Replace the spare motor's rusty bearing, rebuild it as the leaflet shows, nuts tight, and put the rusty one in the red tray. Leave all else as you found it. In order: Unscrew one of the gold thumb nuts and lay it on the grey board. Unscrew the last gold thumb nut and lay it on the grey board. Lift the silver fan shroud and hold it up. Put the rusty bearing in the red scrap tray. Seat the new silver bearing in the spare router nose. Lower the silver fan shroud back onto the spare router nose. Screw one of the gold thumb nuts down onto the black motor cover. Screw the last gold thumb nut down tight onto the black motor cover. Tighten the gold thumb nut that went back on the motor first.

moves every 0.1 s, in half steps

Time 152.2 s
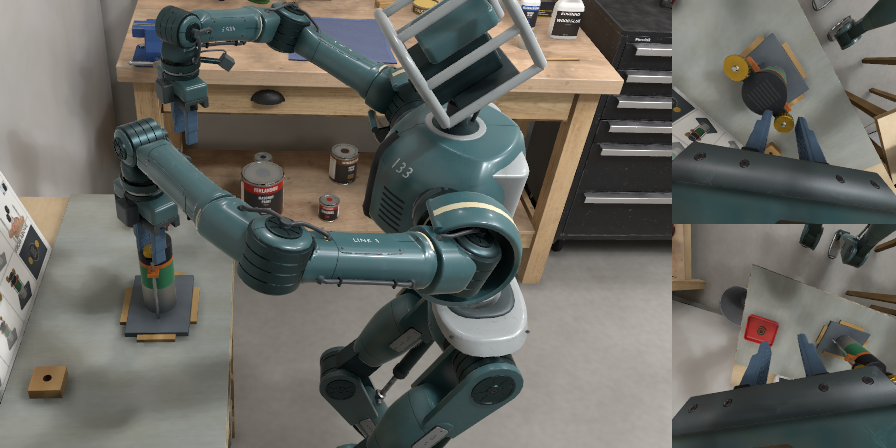C538 R440690551500600500560500420038e484657608 L437706482500600500578500437033e491656430

L500500500500376500500
L500500500502376501500
L500500500503376500500
L500500500503378500500e505482504
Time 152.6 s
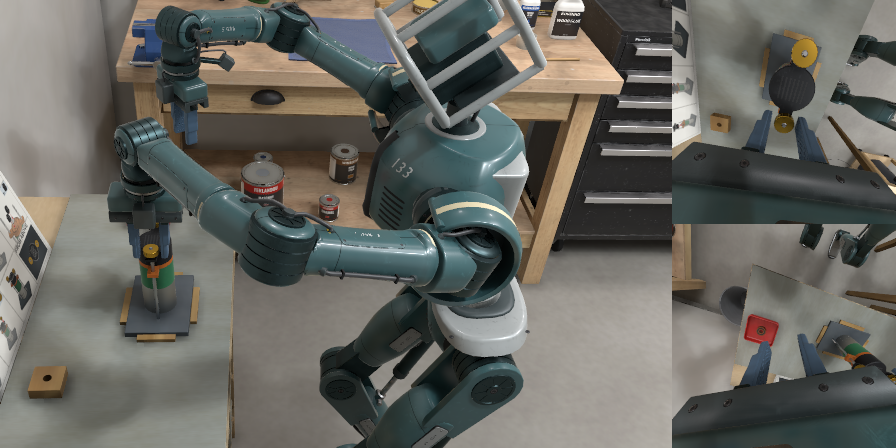C538 R440690551500600500560500420038e484657608 L437706482499600500598501521033e491653430

L498500499500376500500
L500500500500376500500
L502500501500376500500
L500500500502376501500
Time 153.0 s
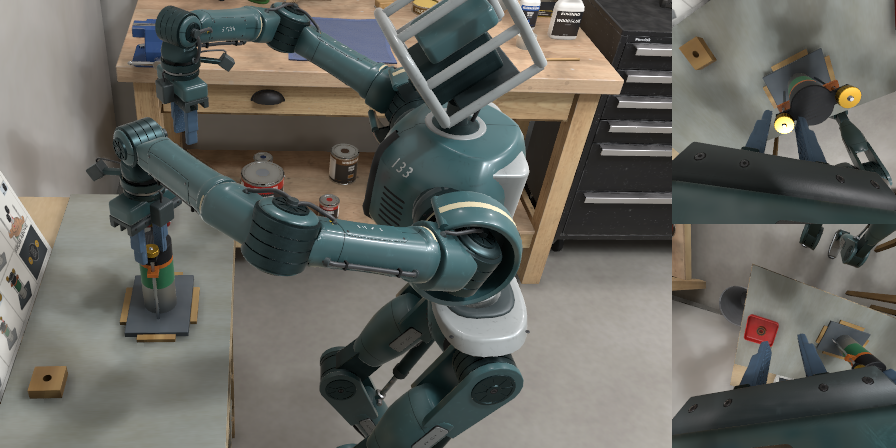C538 R440690551500600500560500420038e484657608 L437706482500600500546500589033e492650432

L500500500502376501500
L501500498503376500500e508478507
L500498500501378498500
L500500500500376500500
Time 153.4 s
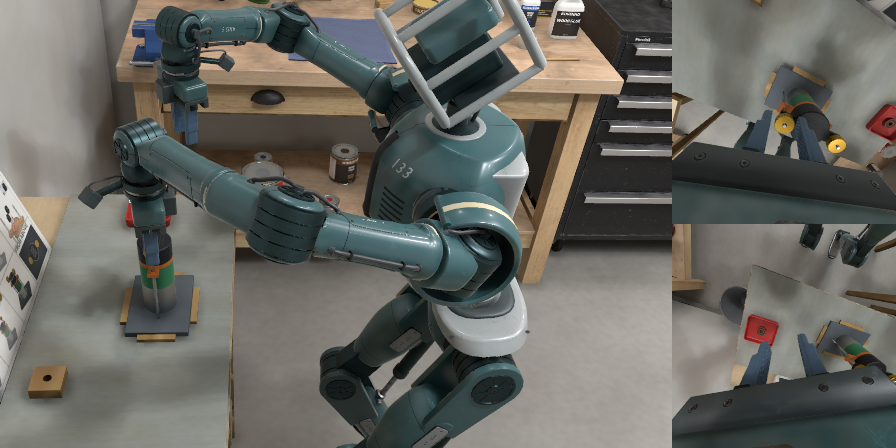C538 R440690551500600500560500420038e484657608 L437706482500600500461500592033e494646433

L498500499500376500500
L500500500502376501500
L500500500502376501500
L500500500500376500500
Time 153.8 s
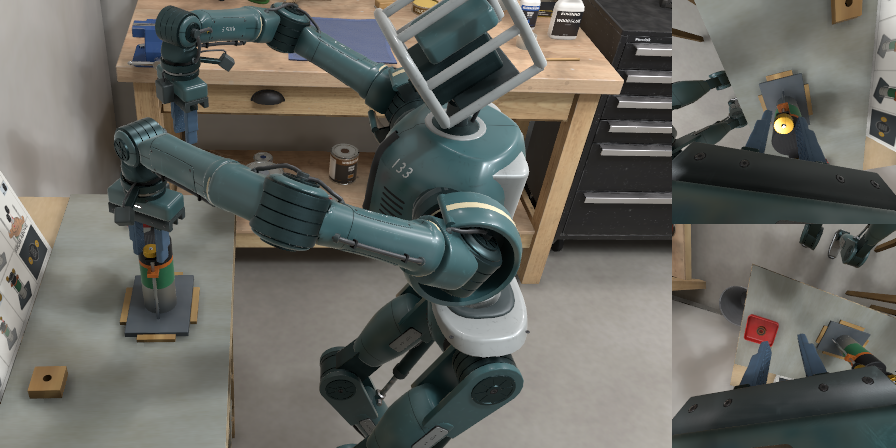C538 R440690551500600500560500420038e484657608 L437706482499600500404499527033e495642435

L500500500501376498500e508476518
L500500500503394500487
L500500500500476500500
L500500500498564499500
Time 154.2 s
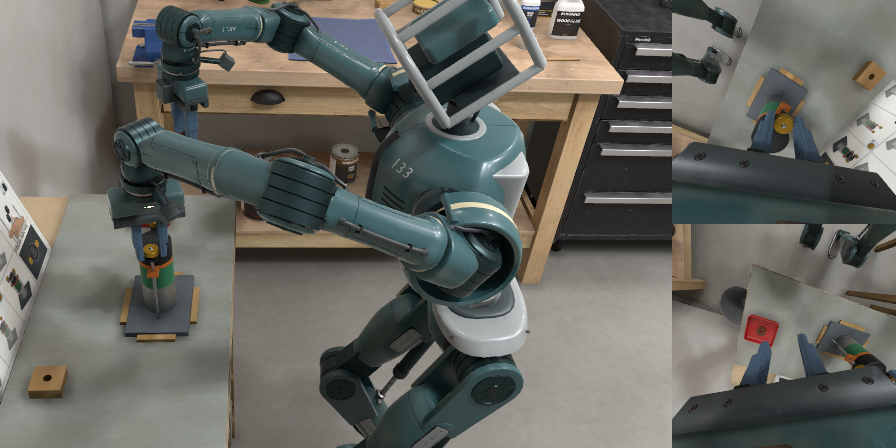C538 R441690551500600500560500420038e484657608 L437706482499600500406499467025e496638437

L498500499500614500500
L500500500500624500500
L500500500499624502495
L500500500499624502500
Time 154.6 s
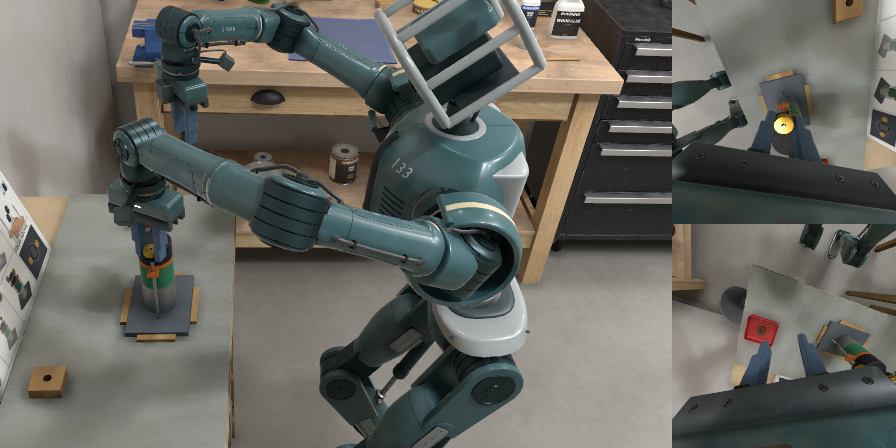C538 R440690551500600500560500420038e484657608 L437706482499600500412499548025e494643434

L500500500498624499500e495516493
L500500500498624499500
L500500500498624499500
L500500500499624502500
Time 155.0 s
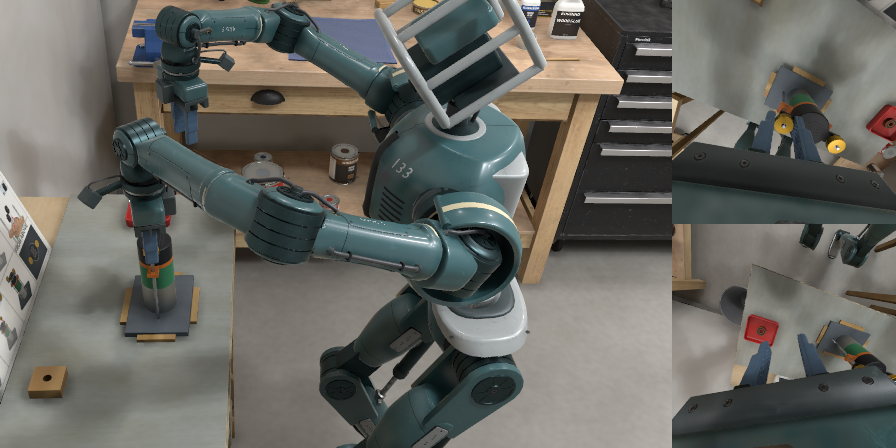C538 R440690551500600500560500420038e484657608 L437706482500600500481500598025e493647433

L501500498499624502500
L501500498500624500500e497512495
L501500498498624499500
L501500498497624500500
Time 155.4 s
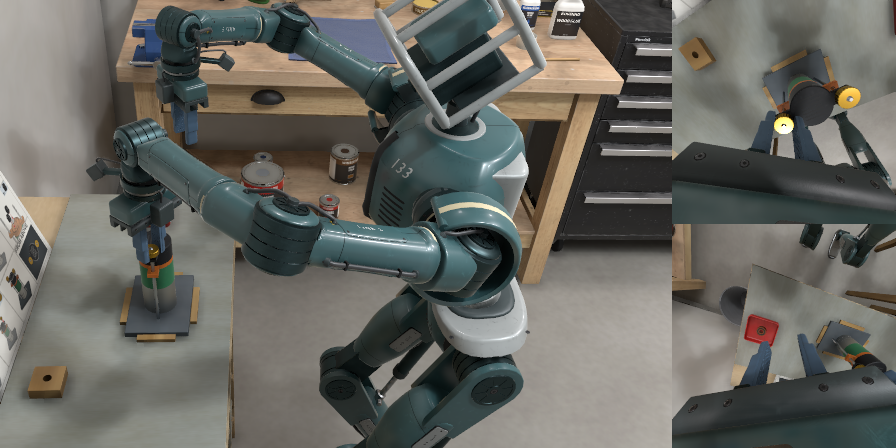C538 R440690551500600500560500420038e484657608 L437706482499600500556500583025e492650431

L501500498497624500500
L501500498497624500500
L500500497500624500500
L500500497500624500500e497508497
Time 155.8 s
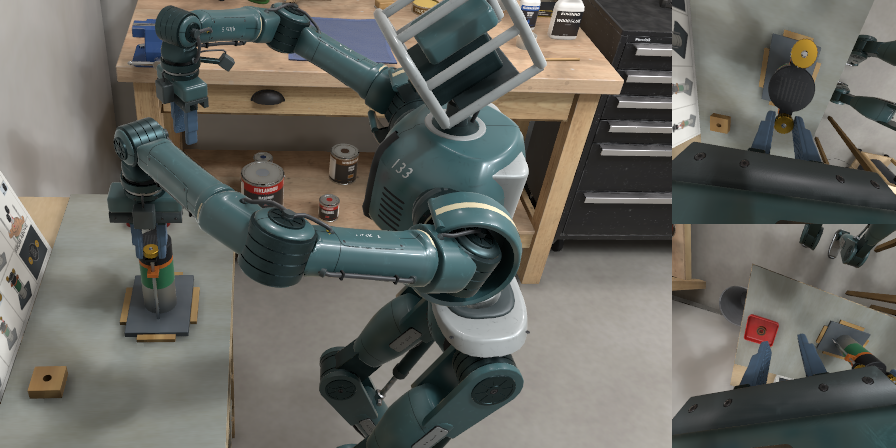C538 R440690551500600500560500420038e484657608 L437706482499600500600501498025e491654430

L500500497498624499500
L498500499497624500500
L498500499499624502500
L498500499499622502500
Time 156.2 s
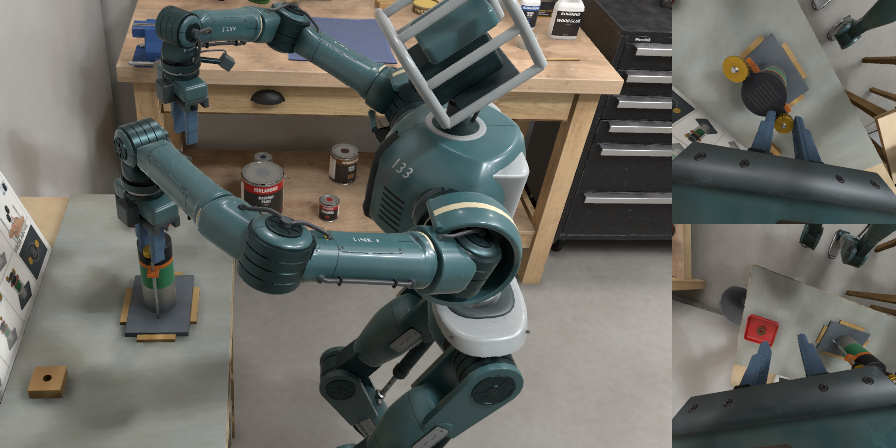C538 R441690551500600500560500420038e484657608 L437707482500600500562500421025e490657430

L498500499499622502500
L498500499498624499500e499504502
L498500499497624500500
L498500499499616502500
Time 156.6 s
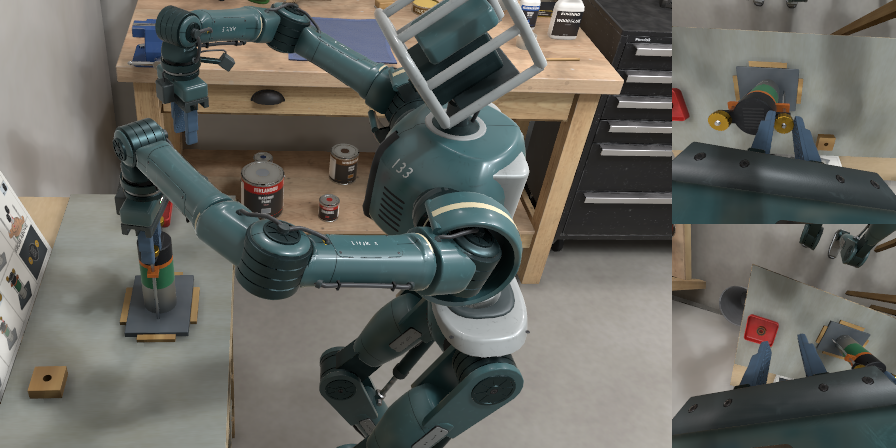C538 R441690551500600500560500420038e484657608 L437707482500600500479500402025e490658429

L497500500499576502500
hold
hold
L499500502500500500500
hold
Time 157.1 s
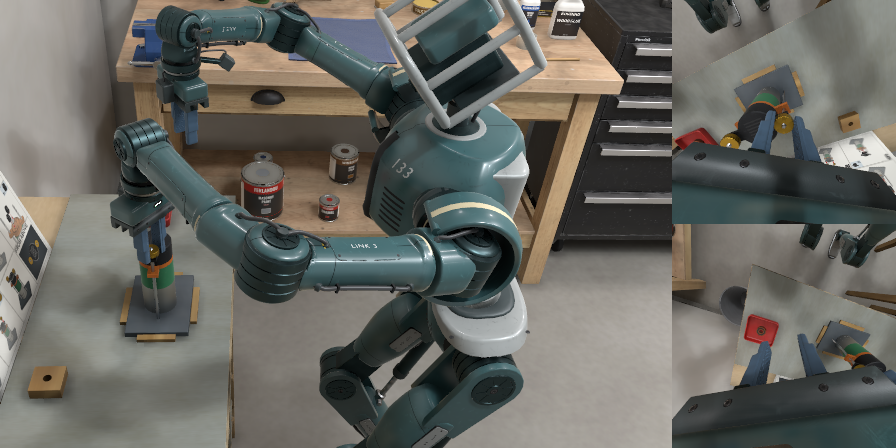C538 R441690551500600500560500420038e484657608 L437707482500600500447500415025e490660429

hold
L499500502500450500515
L499500502500400500509
L500500500500376500500
